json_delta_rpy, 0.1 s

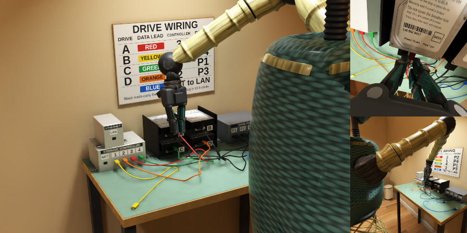R 725 -43 124, -18 2 -98, -10 -99 0, 13. Base. Camera -494 692 619, 82 -49 -30, -52 -85 -3

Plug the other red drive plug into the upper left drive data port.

{"arm": {"position": {"x": -0.1, "y": 0.1, "z": -0.6}, "grip": 0.06}}
